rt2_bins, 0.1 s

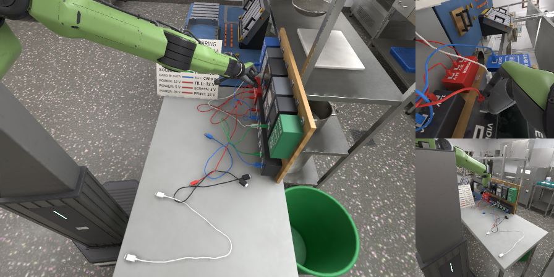R 263 -819 1026, -20 -70 -69, 95 -30 3, 2, tips 13 34 125, 16 56 126, 6 45 63, -10 43 55. Base. Camera -481 -505 1628, 60 -9 -79, -11 -99 2

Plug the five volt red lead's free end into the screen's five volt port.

0 128 128 128 129 127 128 255 128 128 128 128 128 128 128 128 128 128 128 128 128 128 128
